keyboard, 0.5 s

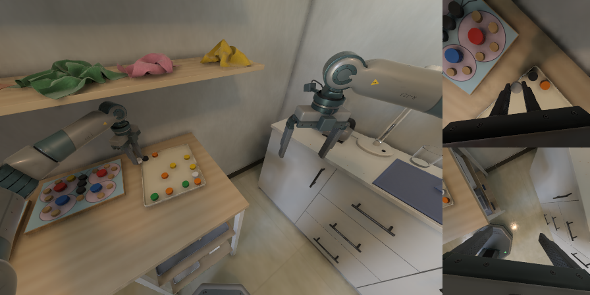R 277 345 371, 0 100 0, 100 0 -1, 128. L -416 522 520, 0 100 0, 17 0 99, 30. Base. Camera 585, 0 65 76, 100 0 0

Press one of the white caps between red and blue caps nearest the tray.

L> a77 s52 e8 x30
